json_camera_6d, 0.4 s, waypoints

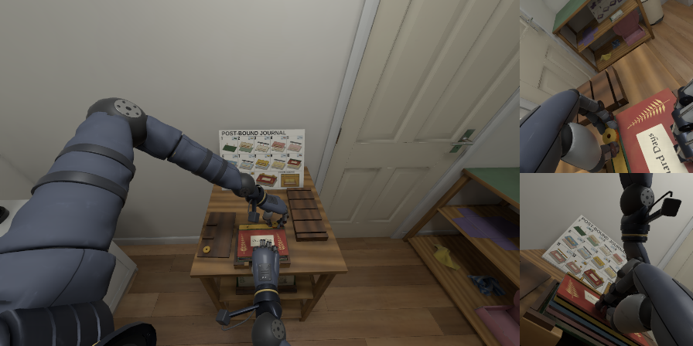R -3 254 569, -2 8 100, -2 -100 8, 0, tips 12 49 121, 21 51 126, 4 53 127, -13 51 122, -28 53 109. L 55 187 637, 0 78 63, -99 9 -12, 15, tips 15 -31 124, 26 -60 125, 6 -62 125, -10 -43 56, -22 -41 51. Base. Camera 632, 0 -78 -63
{"right": {"position": [-0.003, 0.254, 0.569], "rotation": [-0.999, 0.020, -0.025, -0.022, -0.997, 0.080], "gripper": 0.000, "thumb": [0.012, 0.049, 0.121], "index": [0.021, 0.051, 0.126], "middle": [0.004, 0.053, 0.127], "ring": [-0.013, 0.051, 0.122], "little": [-0.028, 0.053, 0.109]}, "left": {"position": [0.055, 0.187, 0.637], "rotation": [0.154, 0.621, -0.769, -0.988, 0.095, -0.122], "gripper": 0.015, "thumb": [0.015, -0.031, 0.124], "index": [0.026, -0.060, 0.125], "middle": [0.006, -0.062, 0.125], "ring": [-0.010, -0.043, 0.056], "little": [-0.022, -0.041, 0.051]}, "base": [0.000, 0.000, 0.000]}

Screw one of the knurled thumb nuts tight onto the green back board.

{"right": {"position": [-0.003, 0.256, 0.571], "rotation": [-1.000, 0.019, -0.024, -0.021, -0.996, 0.086], "gripper": 0.000, "thumb": [0.016, 0.048, 0.122], "index": [0.021, 0.046, 0.124], "middle": [0.004, 0.048, 0.124], "ring": [-0.013, 0.051, 0.122], "little": [-0.028, 0.053, 0.109]}, "left": {"position": [0.055, 0.186, 0.638], "rotation": [0.009, 0.627, -0.779, -1.000, 0.004, -0.008], "gripper": 0.000, "thumb": [0.019, -0.068, 0.106], "index": [0.020, -0.040, 0.116], "middle": [0.005, -0.043, 0.115], "ring": [-0.010, -0.044, 0.055], "little": [-0.021, -0.040, 0.052]}, "base": [0.000, 0.000, 0.000]}
